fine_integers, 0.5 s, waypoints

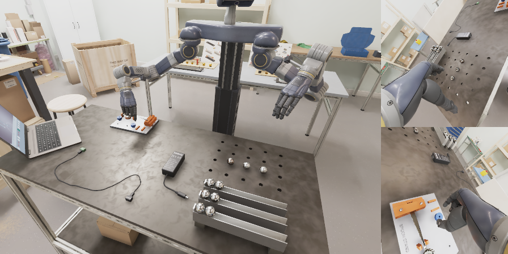R 489 -350 82, -1 1 -100, 71 70 0, 23, tips 15 21 125, 15 73 125, 6 44 74, -10 40 66, -22 40 59. L 402 357 242, 0 0 -100, -87 49 0, 96, tips 15 12 123, 21 -106 124, 4 -106 125, -13 -107 122, -28 -104 102. Base. Camera 1225 306 645, -76 -34 -56, -41 91 1
48888,-35039,8156,-12064,-28876,-120,2275,1489,2070,12472,1523,7333,12529,602,4357,7410,-985,4019,6570,-2151,3951,5910,40199,35735,24248,-15869,27067,53,9600,1502,1199,12308,2111,-10567,12423,398,-10621,12530,-1256,-10691,12154,-2815,-10438,10222,0,0,0

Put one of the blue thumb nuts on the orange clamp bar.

50056,-35823,8041,-14341,-27900,-143,2286,1495,2074,12475,1527,7368,12524,598,4373,7438,-988,4001,6525,-2132,3953,5916,40218,35742,24247,-15869,27068,50,9600,1500,1195,12310,2112,-10563,12425,398,-10616,12531,-1257,-10692,12153,-2815,-10435,10223,10,-6,4
